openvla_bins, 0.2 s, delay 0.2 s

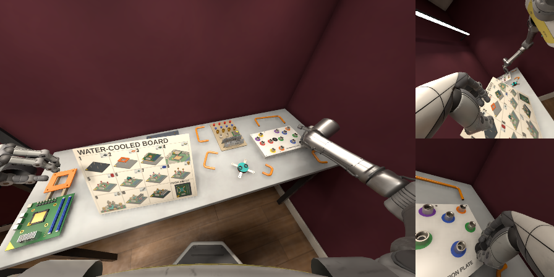R 569 16 825, 1 64 77, 60 -61 51, 15, tips 16 36 134, 26 68 136, 7 67 136, -11 47 60. L -449 95 387, 43 42 80, -71 70 2, 29, tips 15 -28 134, 26 -73 135, 7 -74 135, -11 -44 71. Base. Camera 1458, 0 -68 -73

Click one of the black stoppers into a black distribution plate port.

129 125 125 126 129 129 80 127 124 128 128 129 127 128 129 127 128 126 133 128 128 128 128 128 128 72 128 128 128 128 128 128 128 128 128 128 128 128 128 128 128
